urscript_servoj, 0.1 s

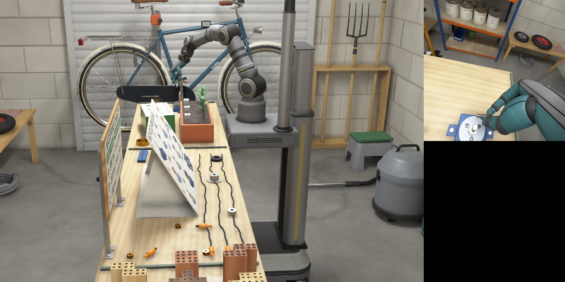R joints 38 25 -18 87 35 63 -34, 405 -297 141, -12 43 -89, 86 -40 -31, 0, tips 13 32 104, 14 47 105, 6 37 56. Torso joints 521. Base. Camera 399 2283 766, -6 -94 -34, -100 7 0
servoj([0.6690, 0.4310, -0.3065, 1.5236, 0.6175, 1.1004, -0.5932])
rq_move(255)
set_thumb([0.013, 0.032, 0.104])
set_index([0.014, 0.047, 0.105])
set_middle([0.006, 0.037, 0.056])
set_torso([0.521])
set_base([0.000, 0.000, 0.0000])

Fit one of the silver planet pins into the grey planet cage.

servoj([0.4663, 0.2639, -0.3605, 1.7200, 0.3610, 0.8348, -0.4008])
set_thumb([0.013, 0.037, 0.103])
set_index([0.014, 0.043, 0.103])
